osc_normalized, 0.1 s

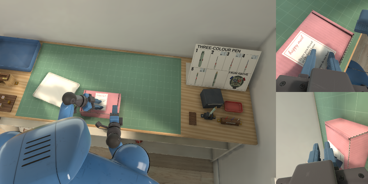R 456 -96 138, 94 11 -31, -31 -3 -95, 14. L 490 4 92, 26 -62 -74, -92 -39 0, 30. Base. Camera -94 -206 1381, 48 -1 -88, 9 -99 6

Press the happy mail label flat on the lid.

[0.000, 0.000, 0.000, 0.000, 0.000, 0.000, 0.70, 0.000, 0.000, 0.000, 0.000, 0.000, 0.000, 0.36, 0.000, 0.000, 0.000]
